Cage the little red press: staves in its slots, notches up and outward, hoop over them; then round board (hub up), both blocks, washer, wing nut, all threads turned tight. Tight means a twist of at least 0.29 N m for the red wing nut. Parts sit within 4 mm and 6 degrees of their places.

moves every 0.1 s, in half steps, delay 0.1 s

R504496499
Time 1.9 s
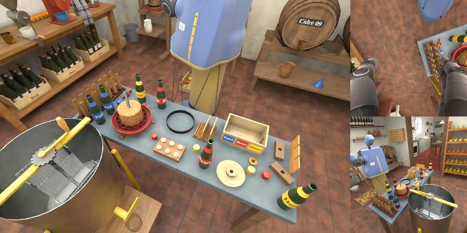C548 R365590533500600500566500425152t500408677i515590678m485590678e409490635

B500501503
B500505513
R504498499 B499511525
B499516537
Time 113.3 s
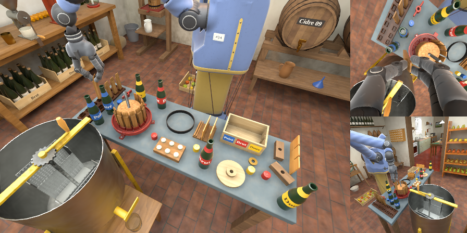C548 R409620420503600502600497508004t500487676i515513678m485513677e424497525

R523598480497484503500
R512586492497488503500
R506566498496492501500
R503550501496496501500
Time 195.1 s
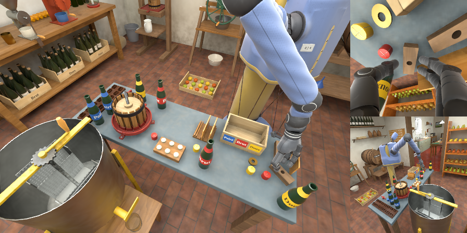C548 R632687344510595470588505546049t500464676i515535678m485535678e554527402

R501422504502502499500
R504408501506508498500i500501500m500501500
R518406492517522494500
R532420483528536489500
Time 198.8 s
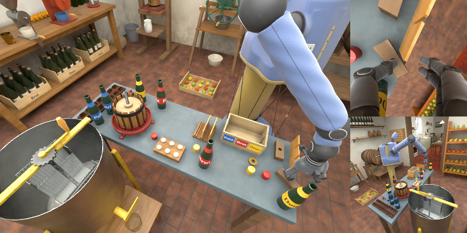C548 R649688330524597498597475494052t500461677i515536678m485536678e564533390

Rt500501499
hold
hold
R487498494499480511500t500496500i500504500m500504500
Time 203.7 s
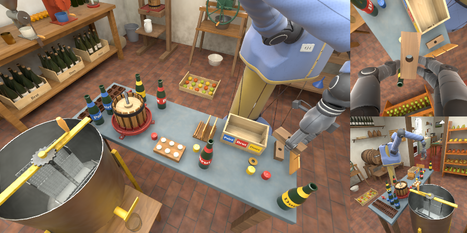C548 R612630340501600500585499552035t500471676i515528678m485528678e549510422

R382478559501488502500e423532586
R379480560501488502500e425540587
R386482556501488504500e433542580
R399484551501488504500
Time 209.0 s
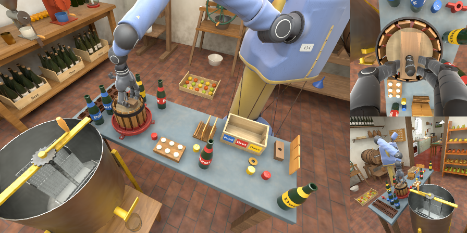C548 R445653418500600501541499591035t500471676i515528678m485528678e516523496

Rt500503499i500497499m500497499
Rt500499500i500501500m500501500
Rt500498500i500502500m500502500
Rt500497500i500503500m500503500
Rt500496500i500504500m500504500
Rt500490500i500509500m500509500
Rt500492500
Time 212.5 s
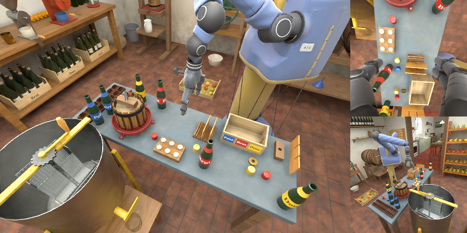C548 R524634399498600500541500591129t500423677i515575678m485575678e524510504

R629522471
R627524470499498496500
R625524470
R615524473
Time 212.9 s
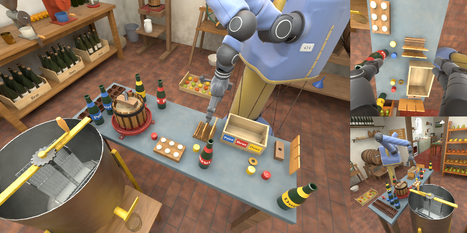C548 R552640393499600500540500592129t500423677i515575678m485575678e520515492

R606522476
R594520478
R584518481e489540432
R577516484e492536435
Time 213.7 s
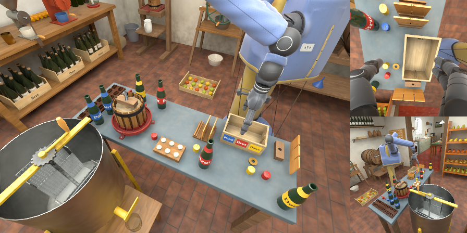C548 R590649384499600501540500592129t500423677i515575678m485575678e520523459

R568516484e528490436
R572518483
R579520483
R582522482
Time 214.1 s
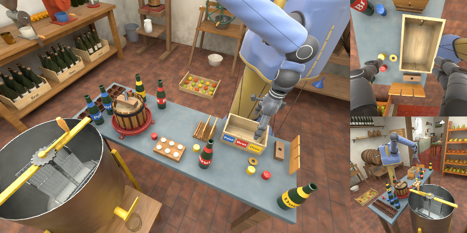C548 R608654380499600501539500592129t500423677i515575678m485575678e532517438

R588526480
R594530478
R598536477
R601542476
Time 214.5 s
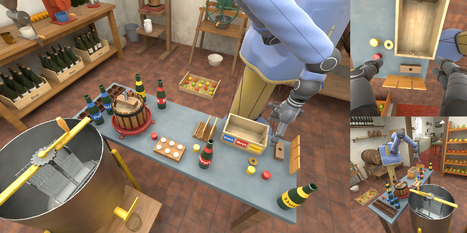C548 R628662375499600501539500592129t500423677i515575678m485575678e551512417

R590552479
R570568484
R543578490e525566429
R518576496e485590448
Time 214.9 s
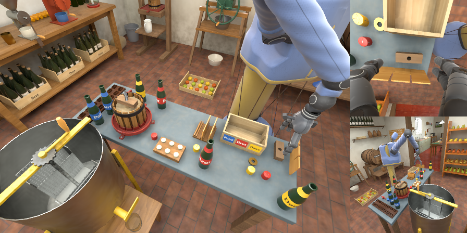C548 R644674371499600501539500592129t500423677i515575678m485575678e566514401

R503566501e478578465
R499550503
R503530501
R503510501
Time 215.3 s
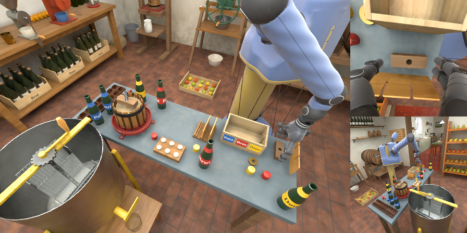C548 R644688371500600501539499592129t500423677i515575678m485575678e566529391

hold
hold
R501498502
R503500501
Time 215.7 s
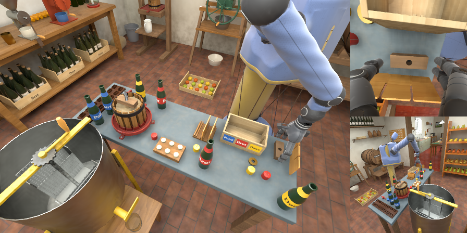C548 R644689371500600500539500592129t500423677i515575678m485575678e566530391

R507506502
R509514503498498501500
R507522502
R503526501
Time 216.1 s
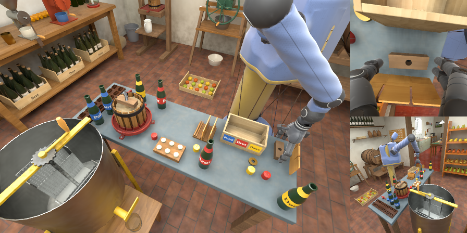C548 R645691371500600500539500592129t500423677i515575678m485575678e567531389

R501526502
R501520502
R501510502
hold
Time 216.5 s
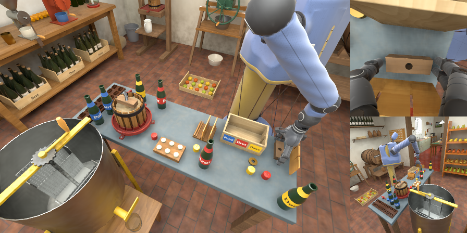C548 R645697371500600500539500592129t500423677i515575678m485575678e569535386

hold
hold
Rt500508500i500492500m500492500
Rt500512500i500489500m500489500
Ri500489500m500489500
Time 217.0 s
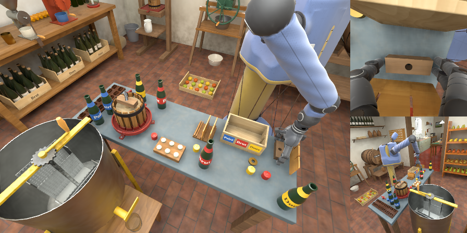C548 R645697371500600499539501592122t500427677i515571678m485571678e569535386

Rt500507500i500490500m500490500
Rt500504500i500496500m500496500
Rt500496500i500499500m500499500
Rt500502501i500495500m500495500
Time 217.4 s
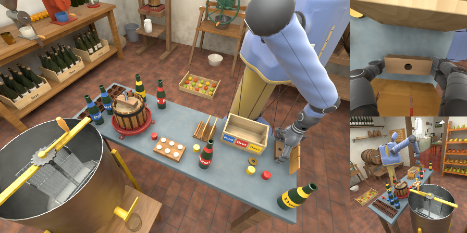C548 R645697371500600499539501592107t500434677i515563678m485563678e569535386

Rt500509501i500491500m500491500
R503484501t500512501i500489500m500489500
R503458501t500517500i500485500m500485500
R501430504i500485500
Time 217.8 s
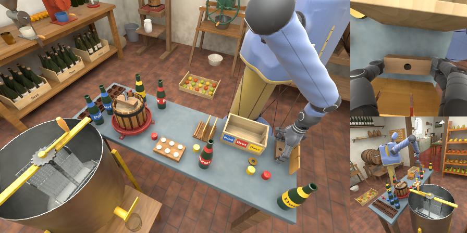C548 R645695371500600499539501592105t500433677i515561678m485561678e569534386

R501408504t500517500e471454547
R493394504
R481386506
R454398513
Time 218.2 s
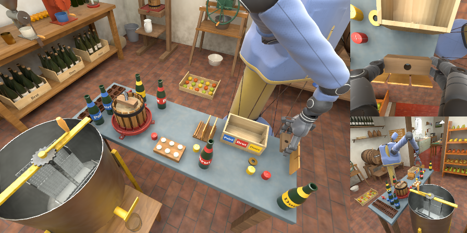C548 R643671372501600499539501592105t500434677i515561678m485560678e560520401

R419424522
R397444527
R395458527e396532603
R403464525
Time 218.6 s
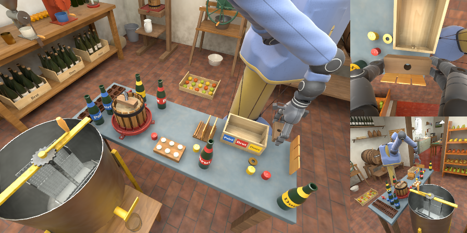C548 R626659376501600499539501592105t500434677i515561678m485560678e544518419

R411470524
R417472523
R421476521
R428480519
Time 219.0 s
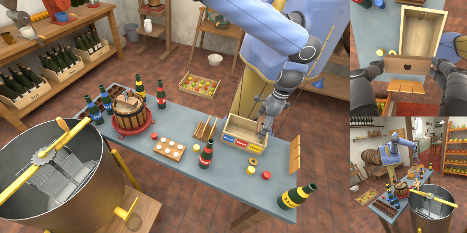C548 R606653381502600499539500592105t500434677i515561678m485560678e525528440

R436482516
R440482517501502504500
R442484516e462562550
R448486515e463574541
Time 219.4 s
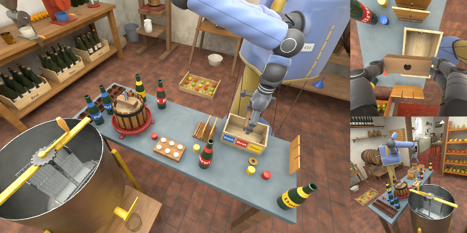C548 R592649384501600499539500592105t500434677i515561678m485560678e514539455

R456488514e473554534
R462488512e486514534
R464488512e493492538
R462488512e499478542
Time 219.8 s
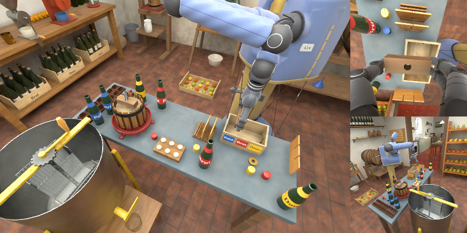C548 R582647386501600500539500592105t500434677i515561678m485560678e508549463

R460488513e503466547
R450486514e511438560
R433482520e526406574
R421478523e526416580
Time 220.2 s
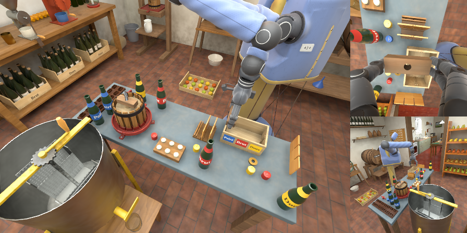C548 R571645389500600500539500592105t500434677i515561678m485560678e509540474

R409476525e518448581
R390474529
R378472533
R378472533
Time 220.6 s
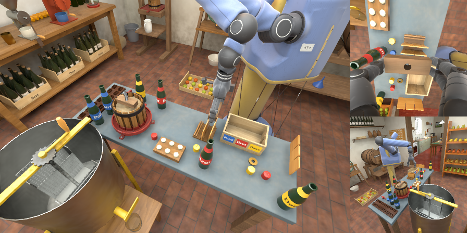C548 R549640394501600500539500592105t500434677i515561678m485560678e514526492

R380474532
R380476532501502502500
R378476531
R376476532
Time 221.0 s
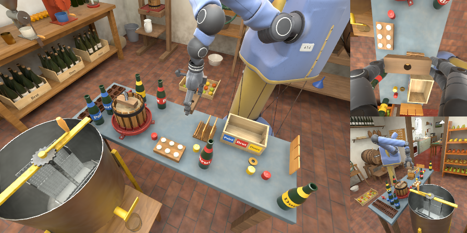C548 R521636401501600500540500592105t500434677i515561678m485560678e518519506

R378476533
R380478530
R378478531
R378480531
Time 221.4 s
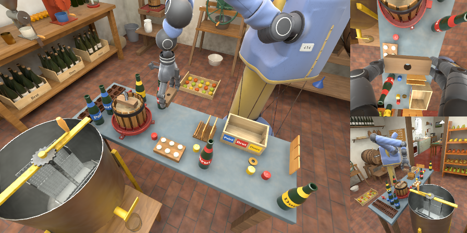C548 R493631408501600500540500592105t500434677i515561678m485560678e521515511

R378482531
R380486530
R383488527
R388490525
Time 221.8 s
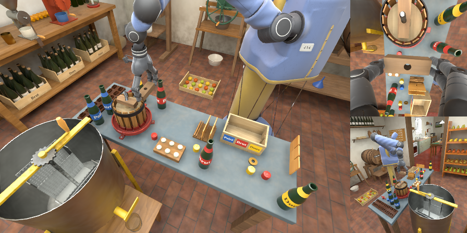C548 R465628414501600500540500592105t500434677i515561678m485560678e522513508

R405494524
R418496520
R438502516
R455510510
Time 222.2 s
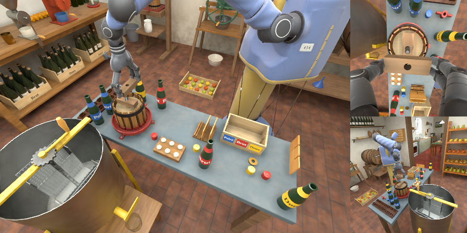C548 R444628419501600500540500592105t500434677i515561678m485560678e521514501

R475510506
R492502502
hold
R504496501
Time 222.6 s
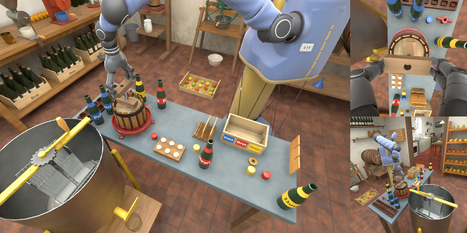C548 R439630420500600500540500592105t500434677i515561678m485560678e519516497

hold
hold
hold
R504498501
hold
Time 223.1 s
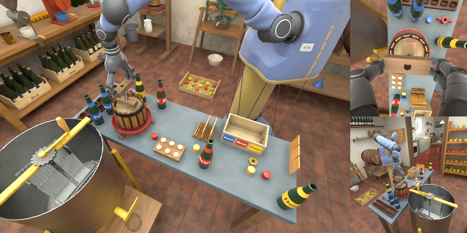C548 R439630420500600500540500592105t500434677i515561678m485560678e519516498

hold
hold
R504494505
R505496509498500501500e490516503
R504500507
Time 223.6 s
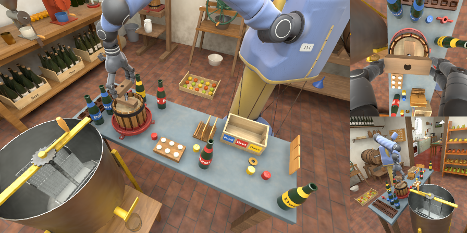C548 R440630420500600500540500592105t500434677i515561678m485560678e519516498

R503504503
R504508501
R504512501
R503518501
